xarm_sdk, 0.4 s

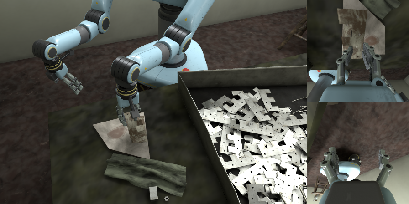R 600 -241 11, -19 0 -98, 0 -100 0, 104. L 678 128 79, 2 -2 -100, 68 -73 2, 27. Camera 1131 456 782, -60 -30 -74, -45 89 0
right.set_servo_cartesian([599.5, -241.3, 10.8, 179.7, 10.8, -0.1])
right.set_gripper_position(850)
left.set_servo_cartesian([678.5, 127.8, 78.9, 178.6, -0.1, 42.8])
left.set_gripper_position(220)

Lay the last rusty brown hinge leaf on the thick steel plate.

right.set_servo_cartesian([599.5, -241.1, 11.0, 179.8, 10.9, -0.1])
left.set_servo_cartesian([697.5, 66.6, 37.9, 178.2, 2.7, 45.6])
left.set_gripper_position(126)
